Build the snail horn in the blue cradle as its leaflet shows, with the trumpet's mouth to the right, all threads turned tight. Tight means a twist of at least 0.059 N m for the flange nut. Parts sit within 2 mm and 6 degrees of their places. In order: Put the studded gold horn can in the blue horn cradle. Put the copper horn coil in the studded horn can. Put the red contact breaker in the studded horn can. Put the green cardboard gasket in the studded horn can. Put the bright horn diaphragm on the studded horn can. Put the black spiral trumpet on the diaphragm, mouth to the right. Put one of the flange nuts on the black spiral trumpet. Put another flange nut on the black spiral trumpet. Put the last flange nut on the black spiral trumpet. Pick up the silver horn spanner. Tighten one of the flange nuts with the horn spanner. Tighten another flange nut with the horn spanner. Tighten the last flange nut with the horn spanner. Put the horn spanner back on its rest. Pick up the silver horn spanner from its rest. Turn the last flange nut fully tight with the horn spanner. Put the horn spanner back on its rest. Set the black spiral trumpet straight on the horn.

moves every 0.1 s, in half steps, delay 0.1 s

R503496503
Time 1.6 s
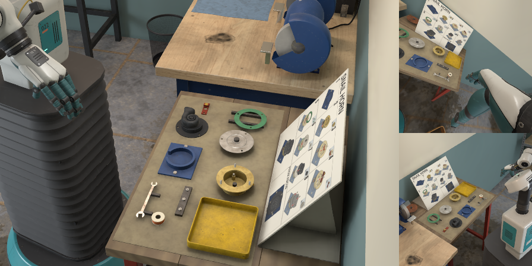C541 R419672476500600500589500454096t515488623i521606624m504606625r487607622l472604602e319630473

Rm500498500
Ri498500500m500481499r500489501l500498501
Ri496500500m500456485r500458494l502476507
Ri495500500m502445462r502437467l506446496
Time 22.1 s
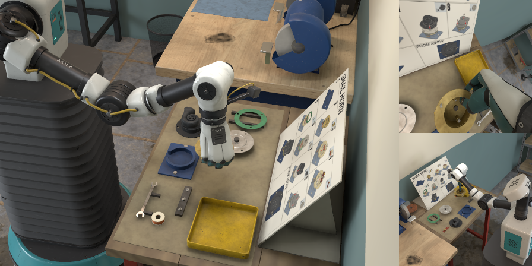C541 R510722481486592537534540415000t515536623i517549623m506545563r490542556l478542551e444704516

hold
hold
hold
hold
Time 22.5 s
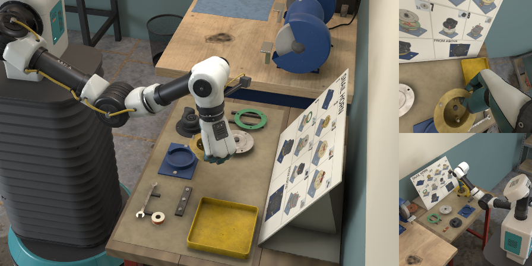C541 R509721482480592534547539421000t516536623i517549623m506545563r490543556l478542551e444704516

hold
hold
R499496502
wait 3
R499496504
hold
Re498494499
Re496488500
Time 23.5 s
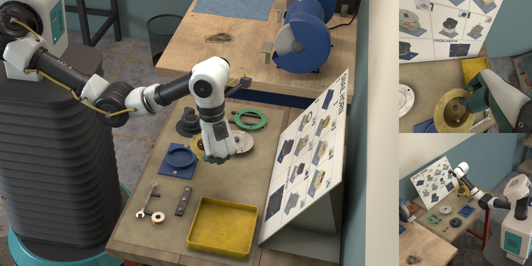C541 R509721482480592534547540421000t516536623i517549623m506545563r490543556l478542551e444704516

R499496502e493482501
Re490480503
Re488478502
R497498503e486474503
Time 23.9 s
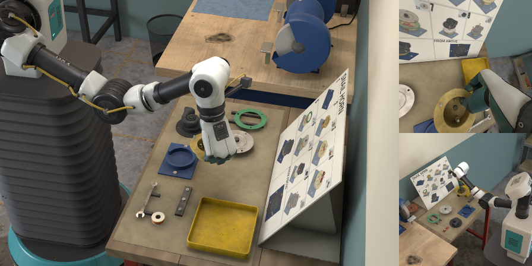C541 R509721482480592534547540421000t516536623i517549623m506545563r490543556l478542551e442702516

Re486470503
Rt504519491i502490495e486468503
R499498502e486464503
Re486462503
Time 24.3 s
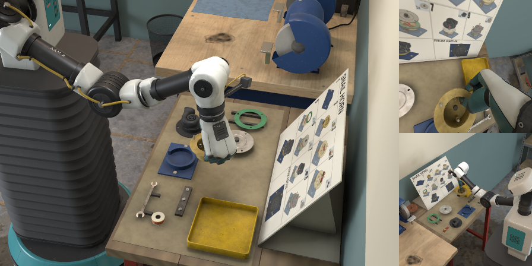C541 R509721482480592534547540421000t516537623i518550623m506545563r490543556l478542551e440697517

Re488460504
Re488462504
Re488462504
Re490460503
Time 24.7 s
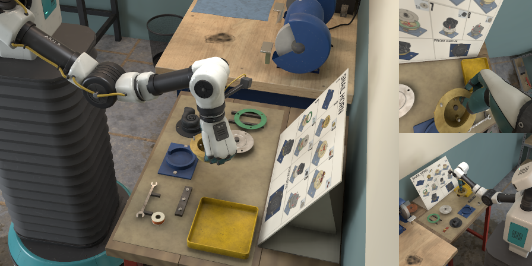C541 R509721482480592534547540421000t516537622i518550623m506545563r490543556l478542551e437690518

Re490460503
R499494504e492460503
Re492460503
Re493458501
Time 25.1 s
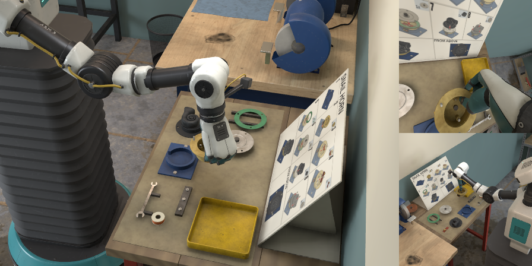C541 R509721482480592534547540421000t516537622i518550623m506545563r490543556l478542551e435681519

Re493456501
Re495454502
Re496462500
R497496501e498470499
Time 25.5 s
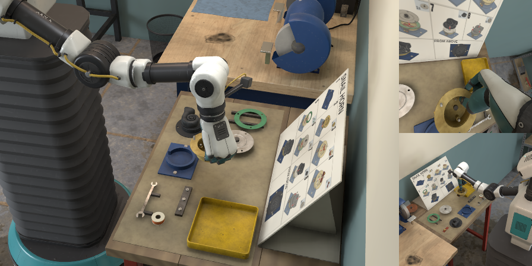C541 R509721482480592534547540421000t516537622i518550623m506545563r490543556l478542551e434675519

Re498480499
Re500484500
hold
hold
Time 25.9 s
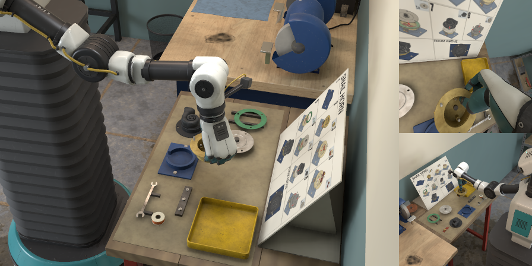C541 R509721482480592534547540421000t516537622i518550623m506545563r490543556l478542551e434671520

hold
R499492504
hold
hold
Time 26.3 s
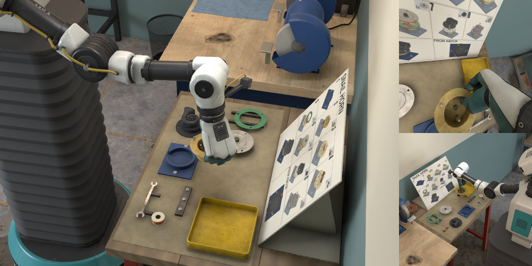C541 R509721482480592534547540421000t516537622i518550623m506545563r490543556l478542551e434671520

R496494505500496500500
R491500518500478500500
R484508534500456500500
R481514546500444500500
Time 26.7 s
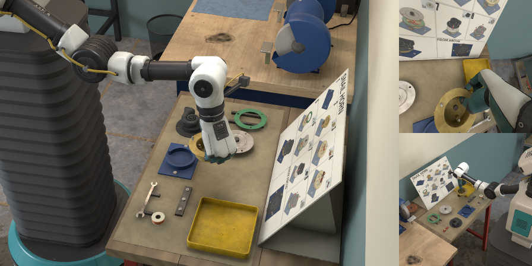C541 R508721483477592533553540425000t516537622i518550623m506545563r490543556l478542551e433672520

R481514548501440498500
R481516548501440498500
R479516546500440500500
R479518547502440501500t505519492
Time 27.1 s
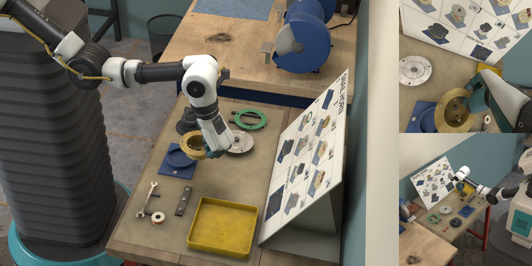C541 R504725491467592522578539451000t516537622i518550623m506545563r490543556l478542551e428679523

R479518547502440501500
R479520547502440501500
R479520547500440500500
R479520547500440500500
